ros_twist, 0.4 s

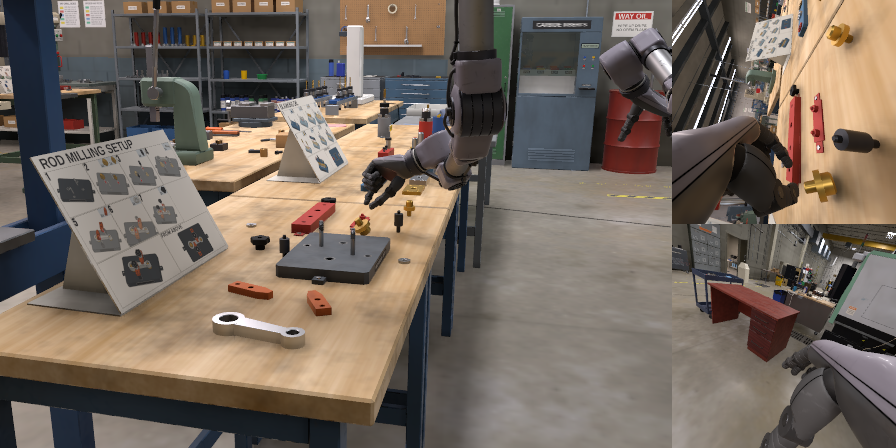R 419 -300 241, 34 -7 -94, -2 -100 7, 96, tips 15 -12 123, 26 105 124, 5 106 125, -16 106 122, -40 102 103. L 397 367 84, -16 64 -75, -89 -43 -17, 10, tips 15 -28 123, 22 -62 124, 5 -44 73, -11 -40 65, -27 -38 59. Base. Camera -1193 472 440, 97 -1 -25, -1 -100 0

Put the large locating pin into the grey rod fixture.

right_twist: {linear: {x: 0.000, y: 0.000, z: 0.000}, angular: {x: 0.00, y: 0.00, z: 0.00}}
right_gripper: {position: 0.096}
right_thumb: {thumb_x: 0.000, thumb_y: 0.000, thumb_z: 0.000}
right_index: {index_x: 0.000, index_y: 0.000, index_z: 0.000}
right_middle: {middle_x: 0.000, middle_y: 0.000, middle_z: 0.000}
right_ring: {ring_x: 0.000, ring_y: 0.000, ring_z: 0.000}
right_little: {little_x: 0.000, little_y: 0.000, little_z: 0.000}
left_twist: {linear: {x: -0.003, y: 0.001, z: -0.009}, angular: {x: 0.01, y: 0.01, z: 0.01}}
left_gripper: {position: 0.017}
left_thumb: {thumb_x: -0.003, thumb_y: 0.009, thumb_z: 0.001}
left_index: {index_x: 0.001, index_y: -0.011, index_z: 0.002}
left_middle: {middle_x: 0.000, middle_y: 0.000, middle_z: 0.003}
left_ring: {ring_x: 0.000, ring_y: 0.000, ring_z: 0.000}
left_little: {little_x: 0.000, little_y: 0.000, little_z: 0.000}
cmd_vel: {linear: {x: 0.000, y: 0.000}, angular: {z: 0.000}}
